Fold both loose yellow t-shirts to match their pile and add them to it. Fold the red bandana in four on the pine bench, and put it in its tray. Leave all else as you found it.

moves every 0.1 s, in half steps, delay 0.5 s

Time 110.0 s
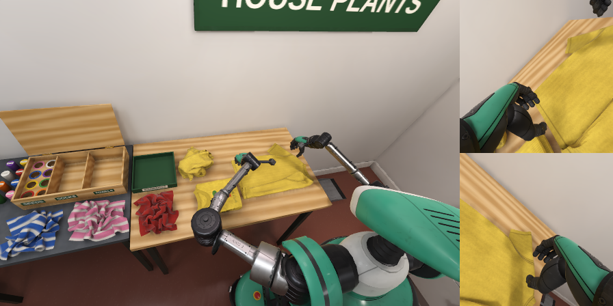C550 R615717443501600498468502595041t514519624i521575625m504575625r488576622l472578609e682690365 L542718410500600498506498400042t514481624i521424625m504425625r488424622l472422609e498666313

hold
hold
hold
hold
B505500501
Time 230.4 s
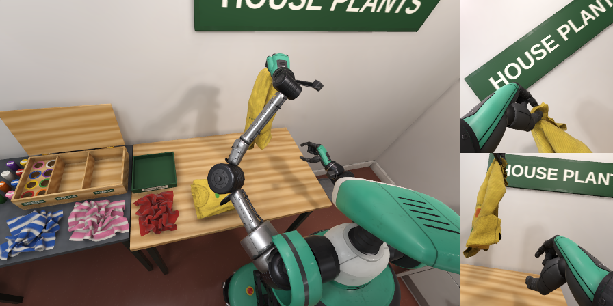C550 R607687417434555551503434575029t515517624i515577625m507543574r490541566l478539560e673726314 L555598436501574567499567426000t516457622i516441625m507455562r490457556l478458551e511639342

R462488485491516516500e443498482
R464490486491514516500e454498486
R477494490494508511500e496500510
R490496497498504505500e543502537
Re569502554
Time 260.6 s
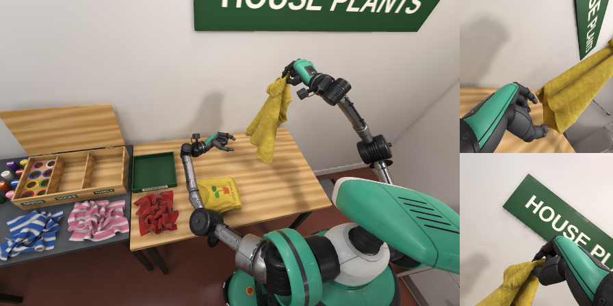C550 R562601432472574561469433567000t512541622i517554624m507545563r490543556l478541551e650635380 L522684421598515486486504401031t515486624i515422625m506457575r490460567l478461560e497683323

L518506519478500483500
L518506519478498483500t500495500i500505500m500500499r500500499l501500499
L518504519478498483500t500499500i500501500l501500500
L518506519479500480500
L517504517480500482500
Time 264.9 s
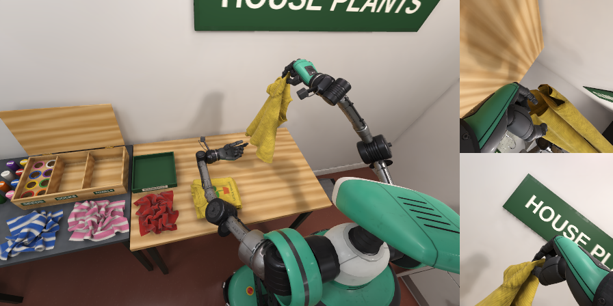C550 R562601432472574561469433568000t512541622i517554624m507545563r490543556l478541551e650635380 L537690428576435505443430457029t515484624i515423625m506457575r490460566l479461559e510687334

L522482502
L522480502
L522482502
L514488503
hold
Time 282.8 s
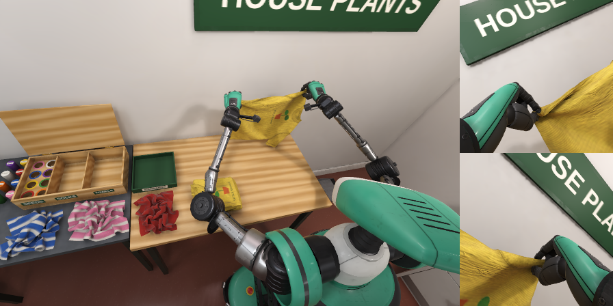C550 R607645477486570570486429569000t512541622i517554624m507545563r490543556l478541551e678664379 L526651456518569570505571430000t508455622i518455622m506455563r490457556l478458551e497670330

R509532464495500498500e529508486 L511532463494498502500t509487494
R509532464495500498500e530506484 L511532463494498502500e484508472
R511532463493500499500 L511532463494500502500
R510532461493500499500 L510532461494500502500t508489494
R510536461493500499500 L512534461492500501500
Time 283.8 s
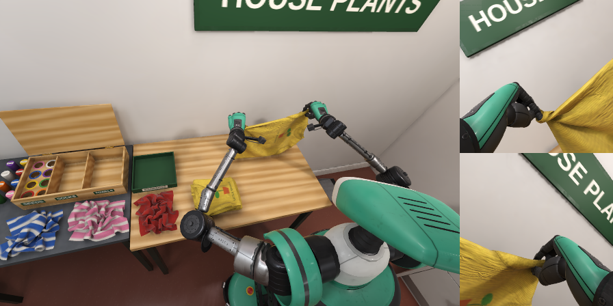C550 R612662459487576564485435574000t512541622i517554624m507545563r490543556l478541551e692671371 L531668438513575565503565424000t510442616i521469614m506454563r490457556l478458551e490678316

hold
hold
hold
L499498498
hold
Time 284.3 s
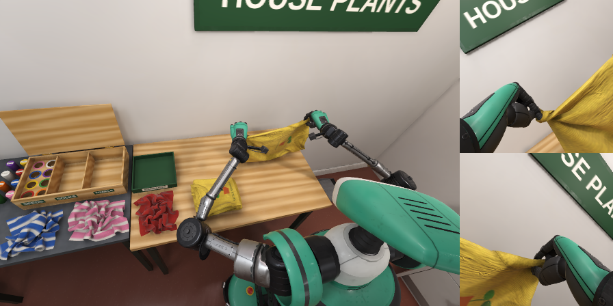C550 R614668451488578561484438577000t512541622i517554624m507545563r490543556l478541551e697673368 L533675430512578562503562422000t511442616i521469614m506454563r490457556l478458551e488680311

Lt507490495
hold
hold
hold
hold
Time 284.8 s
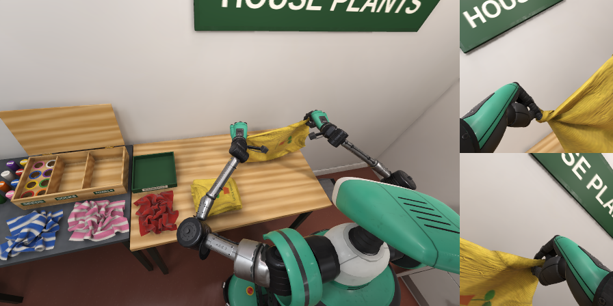C550 R613668452487579560484438577000t512541622i517554624m507545563r490543556l478541551e696673368 L533675431512578562503562421000t511442616i521470614m506453563r490457556l478458551e488680311

hold
hold
hold
hold
hold
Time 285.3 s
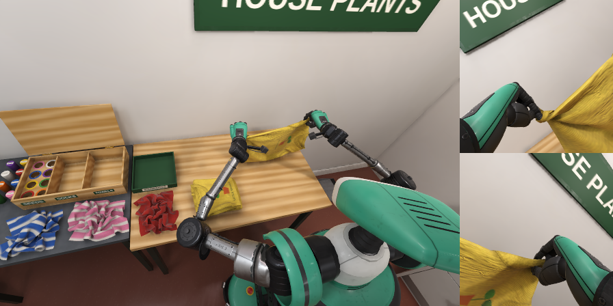C550 R613668452487579560484438577000t512541622i517554624m507545563r490543556l478541551e696673368 L533675431512578562503562421000t511442616i521469614m506453563r490457556l478458551e488680311

hold
hold
hold
R506512487495498498500 L506510487496500500500
R508524473492496497500 L508524473490500502500
R511532463490496497500 L510530466488500503500
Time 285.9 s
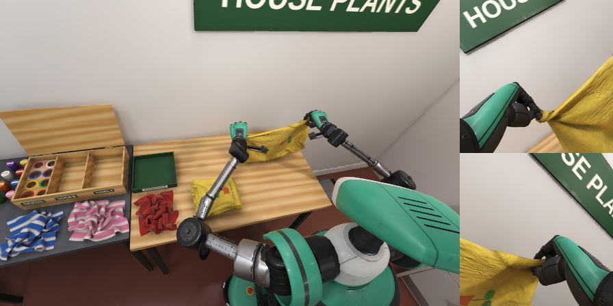C550 R613668452487579560484438577000t512541622i517554624m507545563r490543556l478541551e696673368 L533675431512578562503562421000t511442616i521469614m506453563r490457556l478458551e488680311

R509530464488496498500 L512530465489500504500
R509532464488496496500 L510530466489500504500
R510530466488496496500 L510532466488500503500
R509532464488498498500e522492485 L510532466488500503500
R509532464488498498500 L512530465489502504500
R509530464490496496500 L512530465487502505500
R509532464488496496500 L510530466486500503500
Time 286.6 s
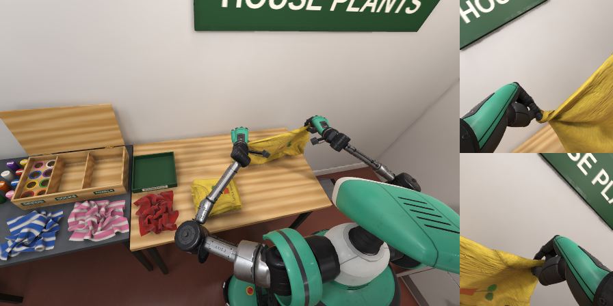C550 R615674445487583555481444581000t512541622i517554624m507545563r490543556l478541551e700674365 L535680425510582556502556417000t511442616i521469614m506453563r490457556l478458551e486680308

R512532465488496496500 L510532466488500503500
R511532463488496498500 L510532466488500503500
R511530463488496498500 L510530466488500503500e493492488
R508532462488496496500 L512530465489500504500
R509532464490496496500 L512532465489500504500
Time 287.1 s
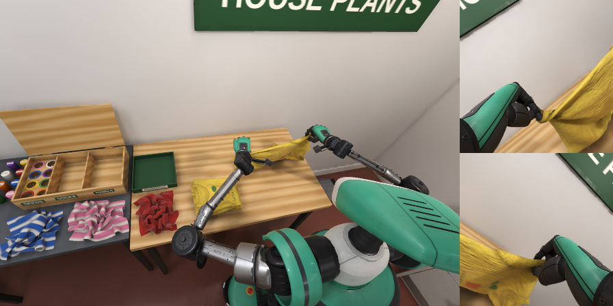C550 R618682436488588546478452585000t512541622i517554624m507545563r490543556l478541551e706672361 L537688415508587548499548412000t511442616i521469614m506453563r490457556l478458551e485680304

R510534461490494496500 L511534463487500505500
R512536461488494496500 L512534461487502505500
R511536459487494494500 L512534461487502505500
R511536459487494494500 L512534461487502505500
R511534457488494496500 L512534461487500505500
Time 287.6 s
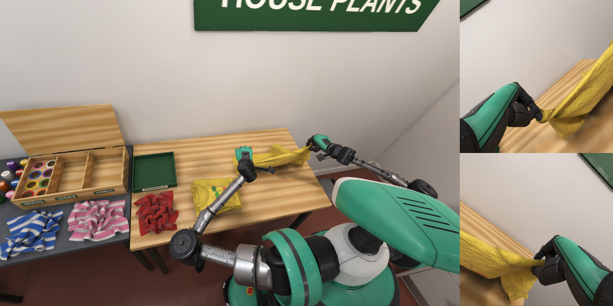C550 R620690426489592537474461588000t512541622i517554624m507545563r490543556l478541551e711672356 L540697406505592539498539408000t511442616i521469614m506453563r490457556l478458551e483679300

R511536459488494496500 L512536461489500504500
R511536459490494496500 L514536460489500504500
R511536459490494496500 L512534461487502505500
R510532461490494496500 L513532462487502505500
R508532462487494494500 L510532466487502505500
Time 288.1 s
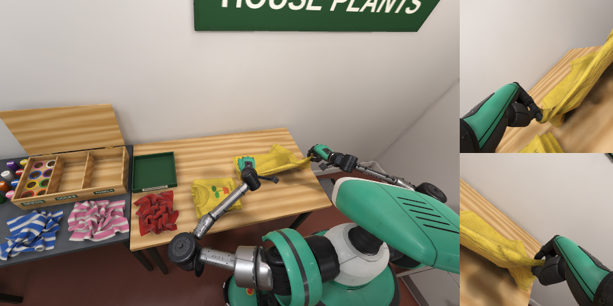C550 R623700416491596527468471590000t512541622i517554624m507545563r490543556l478541551e715670351 L543706396501596529496529404000t511442616i521470614m506453563r490457556l478458551e482680297

R509530464487494494500 L511530468488500507500
R508530467488494496500 L508528473488500507500i501504498
R510528470490496496500 L509528475489502504500
R508524473490496496500 L508524477491502504500
R507522474492494497500 L506522478491500506500
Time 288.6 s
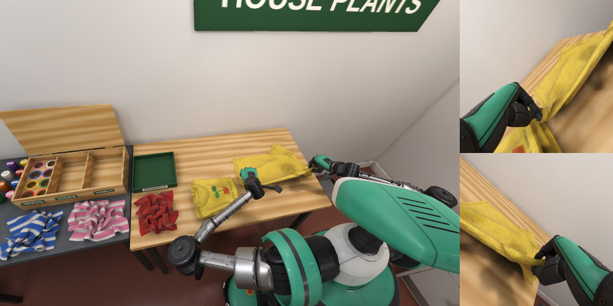C550 R626709405493598518463481591000t512541622i517554624m507545563r490543556l478541551e719667345 L545714386497598519494518402000t511442616i521470614m506453563r490457556l478458551e482681295

R506522476495494498500 L507520480493500505500
R506522478495494498500 L506520483493502505500
R504520479494496496500 L505518485494502502500
R505518481494496496500 L505518485495502504500i501505496
R504516483494494496500 L504516488493500505500
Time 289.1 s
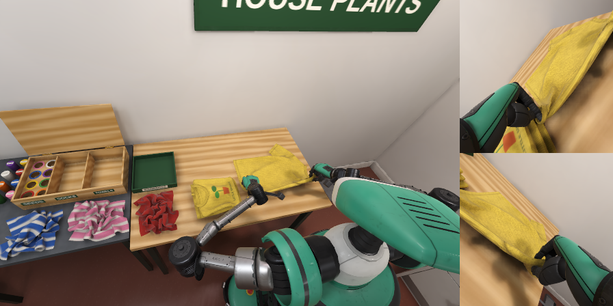C550 R628716397497600508458491590000t512541622i517554624m507545563r490543556l478541551e721665342 L547722379492599509493509401000t511442616i521469615m506453563r490457556l478458551e483683295

R505514485495494498500 L504514490493500505500
R503510490 Li501504497
hold
hold
hold
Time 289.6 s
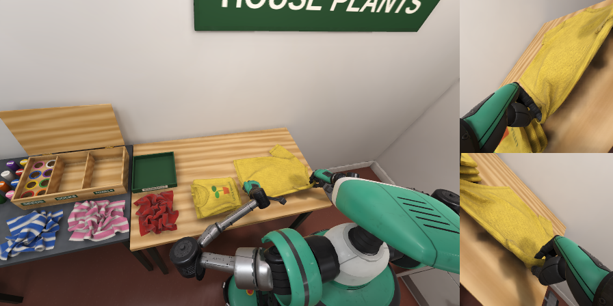C550 R629722391499600503454497589000t512541622i517554624m507545563r490543556l478541551e722664340 L549727374489599504491503400000t511442616i521469615m506453563r490457556l478458551e484685295

hold
L500500500
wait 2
R499496507497502499500 L497494508498500501500e499492509
R495492515494504496500 L495488515496498500500
R495492519492506497500 L496486521496498500500
R494494522492506497500 L497488520496498500500
R496496521494504496500 L495490519496498500500
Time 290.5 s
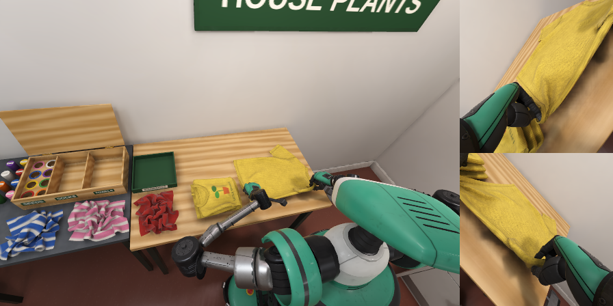C550 R630724389500600501452499588000t512541622i517554624m507545563r490543556l478541551e723664340 L549729373486599501491500400000t511442616i521470614m506453563r490457556l478458551e485686296

R493496520494504496500 L495490519494498500500
R495498519494504496500 L495494519494498500500
R494498522494506496500 L496496521496496501500
R494500524492506497500e482510525 L494500522496496500500
R493502525490506497500 L494502524494498500500
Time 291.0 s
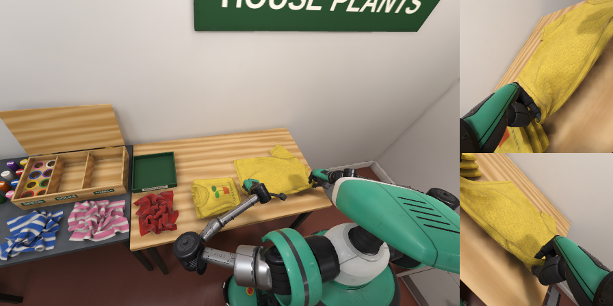C550 R629722393502600495455505589000t512541622i517554624m507545563r490543556l478541551e720667343 L548726377486599498493497400000t511442616i521470614m506453563r490457556l478458551e485685299

R495506526490504496500 L493504525494498500500
R495508526490504496500 L495506526494498500500
R495512526490504496500 L495508526494498500500
R493512525490506496500 L496510523492498501500
R494514524491506495500 L496512521492498501500
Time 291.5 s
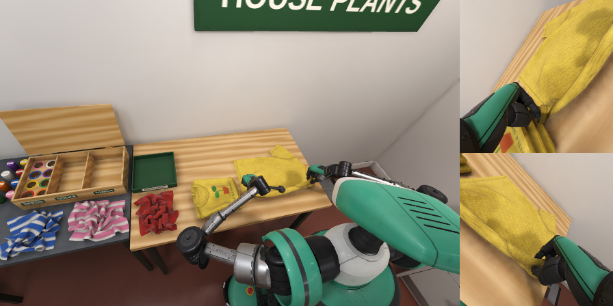C550 R628722398505599489460512591000t512541622i517554624m507545563r490543556l478541551e716671349 L547726382486599493495492400000t511442616i521470614m506453563r490457556l478458551e487686304

R496512521491504495500 L495512519494496500500
R498514516492504497500 L496510517496498500500
R497514514493504499500 L497510514496498500500
R496514512495504498500 L498510512496498500500
R498516512495504498500 L498512512496498500500
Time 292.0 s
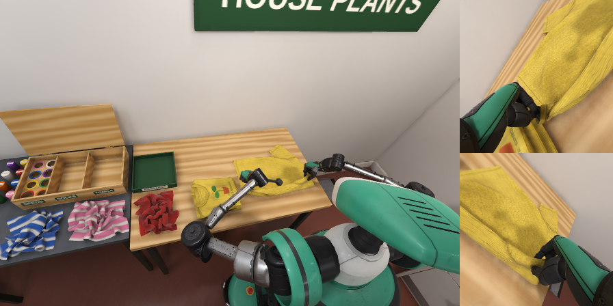C550 R626725404508597479464522591000t512541622i517554624m507545563r490543556l478541551e710675355 L546728388486598486497485401000t511442616i521470614m506453563r490457556l478458551e491687310

R498518512495504498500 L496512512496500500500
R500520511495504498500 L497514510496500500500
R499518509495502498500 L499514507496498500500
R498518505495502498500 L500514504496498500500
R499512503 L499508503
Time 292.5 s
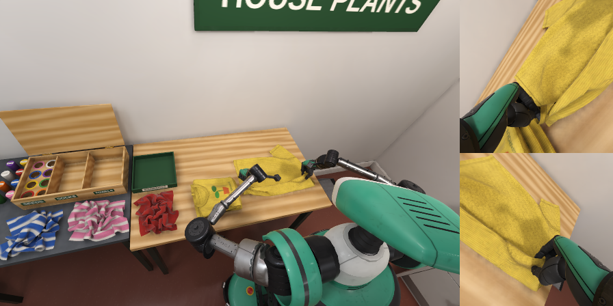C550 R626729408510596473468529590000t512541622i517554624m507545563r490543556l478541551e705678359 L545731391486597481499480402000t511442616i521470614m506453563r490457556l478458551e493688314

L501504502498500501500
L500500500
hold
hold
hold
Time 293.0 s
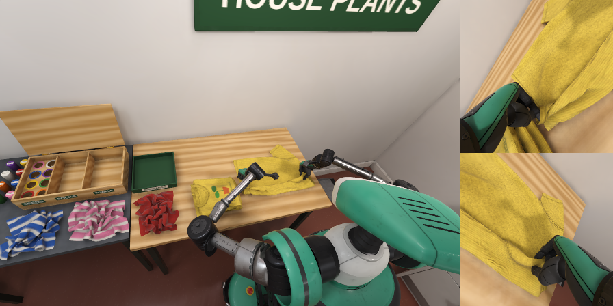C550 R625733410511594468471534589000t512541622i517554624m507545563r490543556l478541551e702680361 L544734393487596477500476403000t511442616i521470614m506453563r490457556l478458551e495689316

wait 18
R500492496503500501500 L501492493504500500500
R503486490504500500500 L503484486506502500500
R504482488505500502500 L505478481506502500500
R505484485505498502500 L505480481506502500500
R503486486505498502500 L505484481507500501500
R503488486505498502500 L503486481509500501500
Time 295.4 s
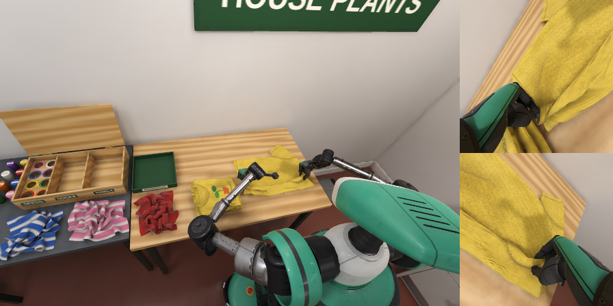C550 R625734410510594468471534590000t512541622i517554624m507545563r490543556l478541551e702681361 L544734394486596476500476403000t511442616i521470614m506453563r490457556l478458551e495690316

R504490488505500502500 L504490479508502499500
R505492485505498502500 L504494479506502500500e486490482
R505494485504498500500 L506496476504502500500
R504494483504498500500 L506498476504502500500
R504496483503498501500 L507502474
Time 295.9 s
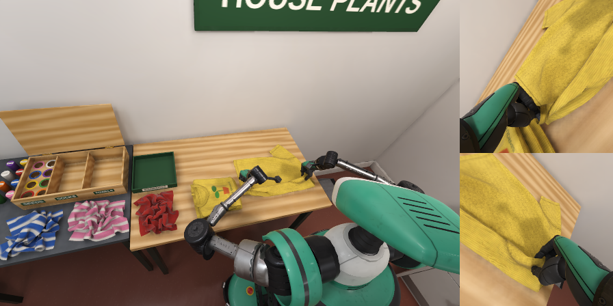C550 R626730407509596473470529591000t512541622i517554624m507545563r490543556l478541551e705679359 L546730389486597483499482402000t511442616i521470614m506453563r490457556l478458551e493689313

R506496483503498501500 L506500472504500499500
R504496483503498501500 L506500472504500500500
R504498483503498501500 L507500475504502500500
R504498488503496501500 L505502481
R503498492503498501500 L504504488502502499500
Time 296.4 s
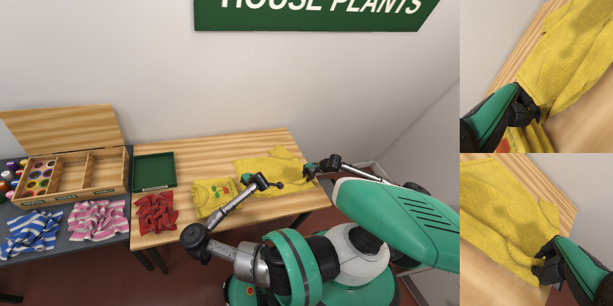C550 R627728403508597477468524592000t512541622i517554624m507545563r490543556l478541551e708677356 L547729384486598488497488401000t511442616i521470614m506453563r490457556l478458551e490687308

R502502499500500500500 L500506496500500500500
R497508503495502498500 L498508501498498501500
R495514509490502497500 L498512505496498500500
R495518515490504496500 L497514510494498500500
R497522519490504497500 L496518512494498500500
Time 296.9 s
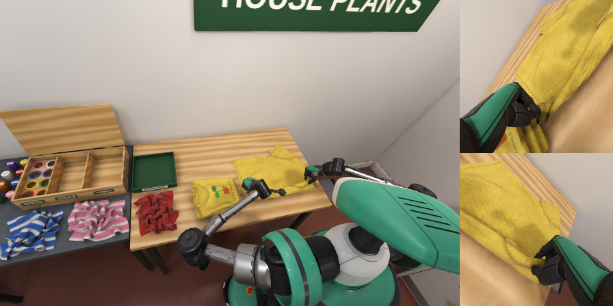C550 R628728400508598480466522591000t512541622i517554624m507545563r490543556l478541551e711675353 L548729378486599491496491400000t511442616i521470614m506453563r490457556l478458551e488687303

R495524519492502497500 L497518514
R497516514495502498500 L497514510
R498506505 L500504504500500500500
hold
L500498500
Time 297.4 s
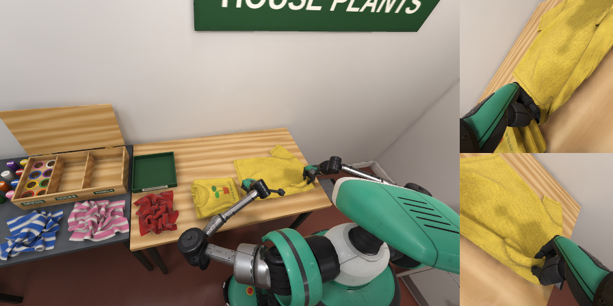C550 R627731401509596474468527591000t512541622i517554624m507545563r490543556l478541551e709677355 L548732379486598488498488401000t511442616i521470614m506453563r490457556l478458551e488688304

hold
hold
hold
hold
Lt507491496i501502498m500502500
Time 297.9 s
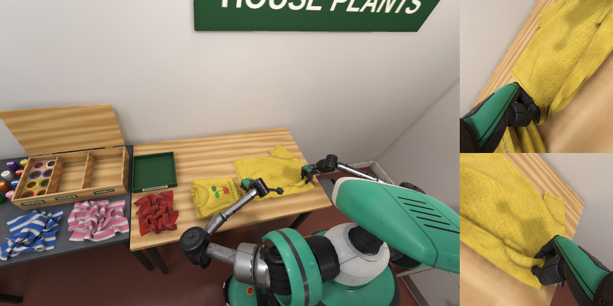C550 R627733403510595471470531590000t512541622i517554624m507545563r490543556l478541551e706679357 L547734380486598487498487401000t511442616i521470614m506453563r490457556l478458551e489689305

R501500502 L499500503t505500501i498493504m500502503r500501502l501501502
Lt503512505i496479509m500503508r500502506l501502506
L500498504t504523508i495472511m500504508
R498498501 Lt505526508i495470510m500502509r500501504
R499498503 L499498503t506526507i495469509m500500505r500500502
Lt507532507i494463509m500500502r500500502l500500502
L499498503t509536508i494459509m500500501r500500502
R499500503 Lt509542507i493452508r500500502l500500502
L501498502t511544508i493450508r500500502
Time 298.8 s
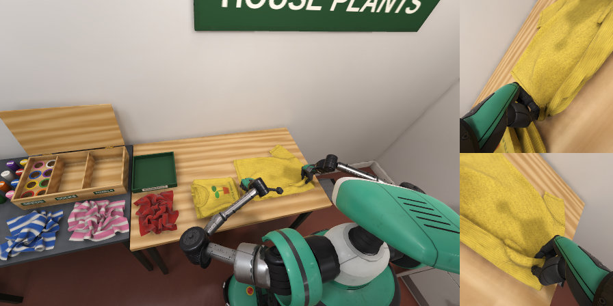C550 R627734404510595471470531590000t512541622i517554624m507545563r490543556l478541551e706679357 L547734381486598487498487401000t510447618i519461618m506456569r490459561l479460556e490689305

Lt513545508i493448508
Lt514547509i492447509r500501501
L500500500t515549508i492446509r500501501
Lt516551508i492444509
Lt516553508
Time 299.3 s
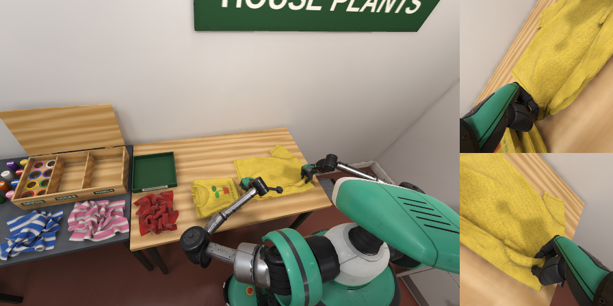C550 R627733404510595471470531590000t512541622i517554624m507545563r490543556l478541551e706680357 L547734382486598487498487401000t509449617i519460617m506457574r490459564l479460558e490689306

Lt517555508i492442509
Lt518556507
hold
Lt519556507
Lt520556507i491441508
Lt521556506
Lt523556505
Lt524557505
Lt525556505
Lt524556505i492442507
Li492443507
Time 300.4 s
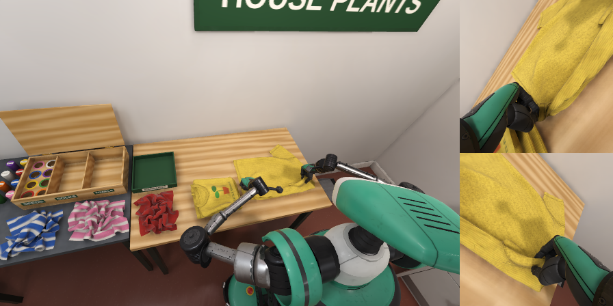C550 R627733404510595471470531590000t512541622i517554624m507545563r490543556l478541551e706680357 L547734382486598487498487401000t509450618i519461618m506457574r490460566l479460559e490689306

hold
hold
Li491442507
hold
hold
hold
hold
hold
hold
Li491442507
hold
Li491441507
hold
hold
hold
hold
hold
hold
hold
hold
hold
hold
hold
hold
Li490441507
hold
hold
hold
hold
hold
hold
Lt524554506i490443508
R500500500 Lt524558505i491441507
L498500501
Lt525558505
Lt524558505
hold
hold
hold
hold
hold
hold
hold
Li492441507
hold
hold
hold
hold
hold
hold
Li491441507
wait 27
Li492441507
hold
hold
Lt524554506i491443508
R501500502 L501498502t524559504i492441507
R499500503 Lt523560504
hold
Lt522560504i492441508
hold
hold
Lt521560504
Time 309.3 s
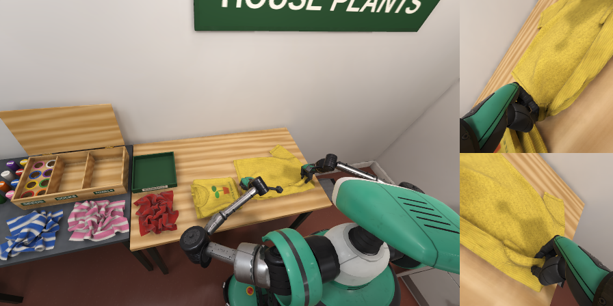C550 R627734405510595471470531590000t512541623i517554624m507545563r490543556l478541551e706680357 L547734382486598487498487401000t510451618i519462617m506457574r490460566l479460559e490689306

Li492441507
Lt520560504
Li492442507
Li492442508
Lt519560505
hold
Lt518560505
hold
Lt520560505
hold
Lt521560504
Lt522560504
hold
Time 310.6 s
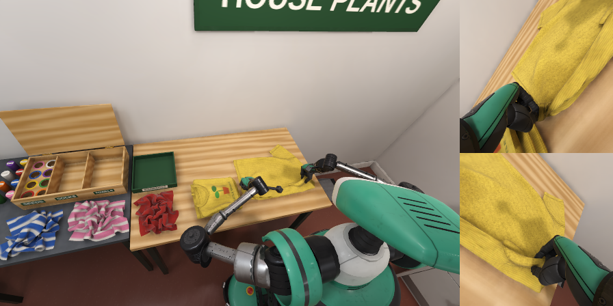C550 R627734405510595471470531590000t512541623i517554624m507545563r490543556l478541551e706680357 L547734382486598487498487401000t510451618i519462617m506457574r490460566l479460559e490689306

hold
Lt521560504
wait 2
Lt520560505
hold
Lt519560505
hold
Lt521560505
Lt522560504
Lt523560504
hold
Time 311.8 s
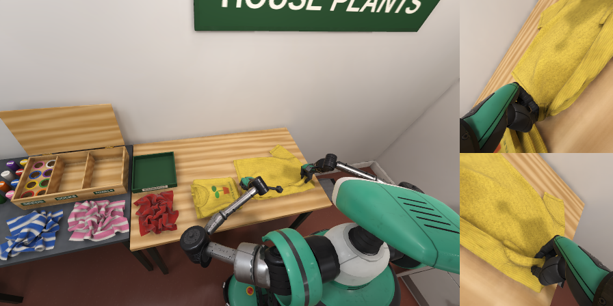C550 R627734405510595471470531590000t513541623i517554624m507545563r490543556l478541551e706680357 L547734382486598487498487401000t510451618i519462617m506457574r490460566l479460559e490689306

Lt526560504
Lt525560504
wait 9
Li491443508
hold
hold
hold
Li492443508
hold
Lt521554506i491445508
Lt521559505i492443508
R501498502 Lt521561504i492438506
Lt522562504
hold
Lt522561503
hold
hold
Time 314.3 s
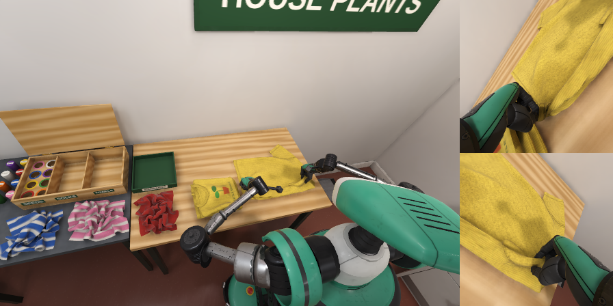C550 R627734405510595471470531590000t513541623i517554624m507545563r490543556l478541551e706680357 L547734382486598487498487401000t510451618i519462617m506457574r490460566l479460559e490689306

hold
hold
Lt521561504
hold
Lt519560504
Lt517561504
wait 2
Lt516560505
Lt515560505i492437507
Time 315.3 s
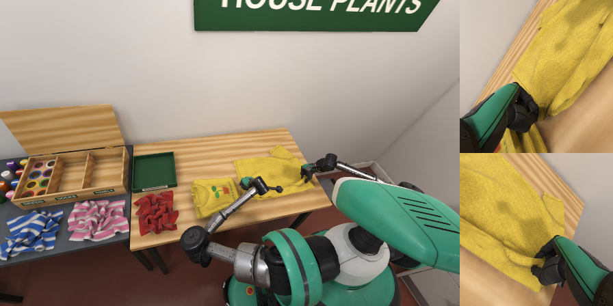C550 R627733405510595471470531590000t513540623i517554624m507545563r490543556l478541551e706680358 L547734382486598487498487401000t510451618i520462617m506457574r490460566l479460559e490689306

hold
Lt514560505
Li492437506
hold
hold
hold
hold
hold
hold
Li493437506
hold
hold
hold
hold
hold
Lt513560505
Li492437507
Li492437506
hold
Li492436506
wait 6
Lt512559505
hold
hold
hold
Lt511559505
hold
Lt511552507i491442508
Lt510557506i492440508
R500500500 Lt509561504i493435506
hold
hold
hold
hold
Lt506560504
hold
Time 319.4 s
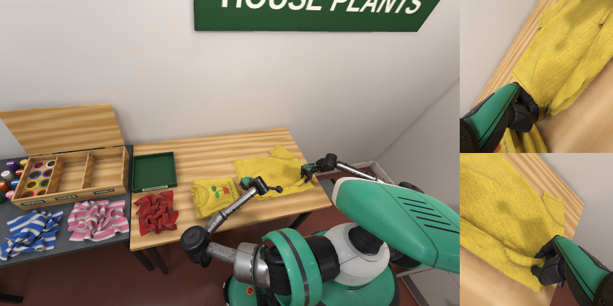C550 R627733405510595471470531590000t513540623i517554624m507545563r490543556l478541551e706680358 L547734382486598487498487401000t509451618i519462617m506457574r490460566l479460559e490689306

Lt504559504
hold
Lt502559504
Lt502503500i499492499
Lt502478501i502522501
Lt503474502i502526502
Lt503483500i502517500
hold
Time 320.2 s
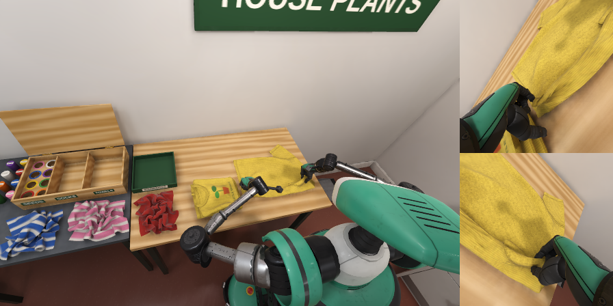C550 R627734405510595471470531590000t513540623i517554624m507545563r490543556l478541551e706680357 L547734382486598487498487401053t512500624i513408626m506457574r490460566l479460559e490689306

Lt500496499
Lt500500499i500499500
hold
R498500501
hold
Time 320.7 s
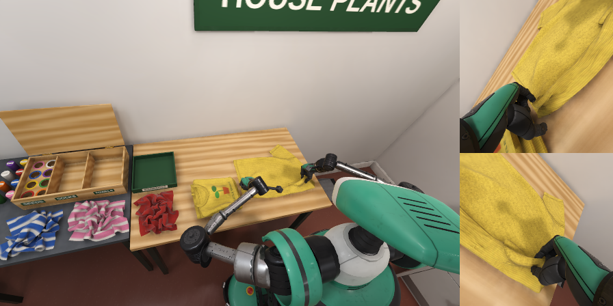C550 R627734405510595471470531590000t513540623i517554624m507545563r490543556l478541551e706680357 L547734382486598487498487401025t515481625i515426626m506457574r490460566l479460559e490689306

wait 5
L497498503
L495496504
L493494505
L493492503
L491492506
L491492506
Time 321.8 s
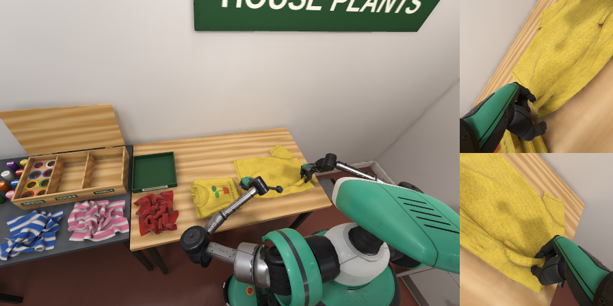C550 R626734405510595471470531590000t513540623i517554624m507545563r490543556l478541551e705680358 L547734382486598487498487401024t515480624i515426626m506457574r490460566l479460559e490689306

L491492506
L491492506
L491492506
R500498500 L493492503
L493494503
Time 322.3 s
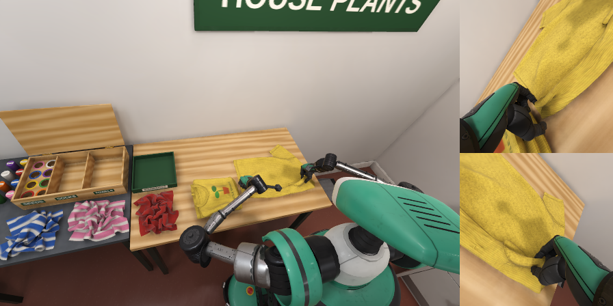C550 R626734405510595471470531590000t513540623i517554624m507545563r490543556l478541551e705680358 L545733383486598487498487401024t515480624i515426626m506457574r490460566l479460559e489688306

L494494502
L497496503
hold
L500500500
hold
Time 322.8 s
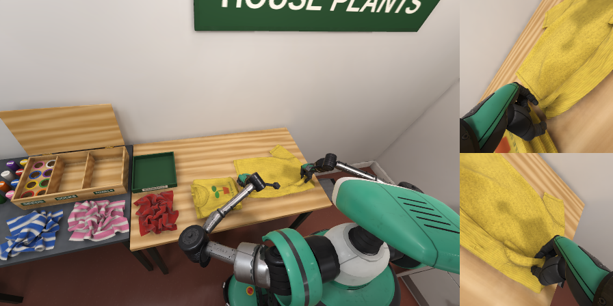C550 R626734405510595471470531590000t513540623i517554624m507545563r490543556l478541551e705680358 L543731385486598487498487401024t515480624i515426626m506457574r490460566l479460559e489687306

hold
R500500500503500501500t506526488i505474487m500499501r500500501 L501492502
R500500500505500502500t504514495i502486494m499499505r500499502l501499503 L503486503501498497500i500501500
R502498499508500503500t503499500i499500500m499499508r500499505l501498507 L504482505503498497500
R500498500508500503500t503494501i499506501m499499509r500498505l500499505 L504484505503498497500
R501498502510500503500t503491501i498510501r500499504l500499503 L500482506503498497500
R500500504507502501500i499508501l500500502 L501484508503498497500i500501500
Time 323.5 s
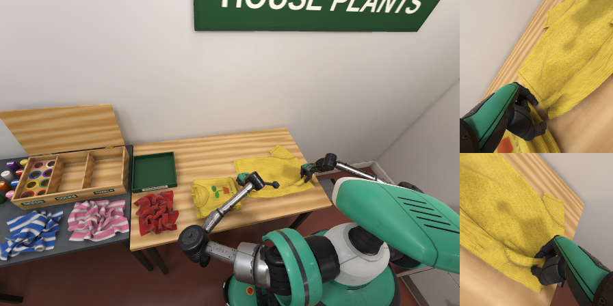C550 R626733405510595471470531590000t513540623i517554624m507545563r490543556l478541551e705680358 L542730385486598487498487401024t515480624i515426626m506457574r490460566l479460559e489687306

R500500504507502501500t501493501i499507500m500500502r500500502 L499484509t500499501
R498498505508500503500t500497500i500502500r500500502 L502484510503498497500
R498498505510500503500t500496500i500505500r500500502l500500501 L500484511t500499500
R498498505508500503500t500498500i500502500r500500502 L500484511503498497500
R498500505508500503500t500495500i500506500l501500501 L498484512503498497500
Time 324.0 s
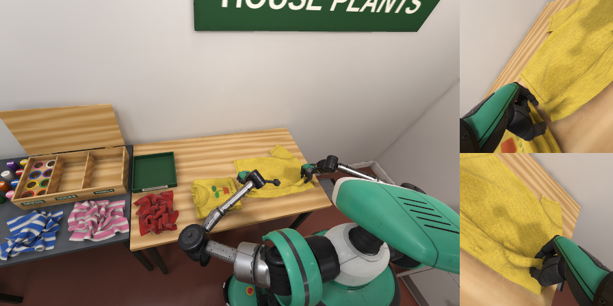C550 R626733406508597477469524592001t515535624i516558625m506544572r490541561l478540557e707679356 L543727387488599489499488401024t515480624i515426626m506457574r490460566l479460559e489686307

R499498507508502503500t500498500i500502500r500499501 L499484513503498497500t500499500
R499498507510502503500t500494500i500506500r500499501 L499486513504498499500
R499498509508500503500 L499486513504498499500
R497498510507500501500i499504500 L498486512503498497500
R498496512507500501500 L497486514
